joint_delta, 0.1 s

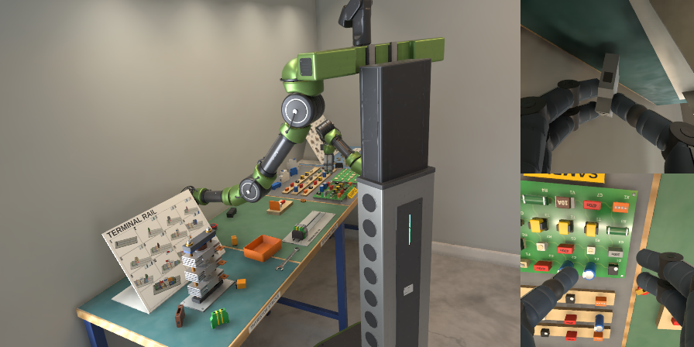R joints -8 9 117 -33 -100 -136, 516 -219 159, -1 0 -100, -64 77 1, 52, tips 0 -35 146, 12 34 147, -12 34 147. L joints 32 31 53 -61 -99 -22, 487 692 54, 1 74 -67, -99 9 8, 5, tips 0 10 141, 12 -12 145, -12 -12 145. Torso joints 657. Base. Camera -990 962 779, 85 -43 -31, -48 -87 -10

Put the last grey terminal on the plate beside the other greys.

R500500500500500500501t500500500i500500500m500500500 L500497510499496494495t500474484i500525488m500524488 B500500500
